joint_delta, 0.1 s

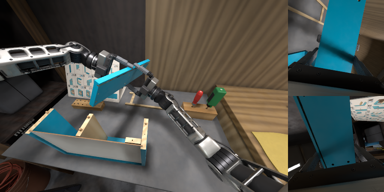R joints 26 10 -36 88 -39 26 -5, 522 60 291, 45 79 40, -3 46 -88, 105. L joints 96 46 -102 84 -24 58 13, 491 83 304, -8 -88 -47, 3 -47 88, 105. Torso joints 465. Base. Head 0 44. Camera 122 0 541, 72 0 -70, 0 -100 0

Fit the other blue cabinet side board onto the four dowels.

R501501499501500499501505 L499501501501501500499490 B500500500
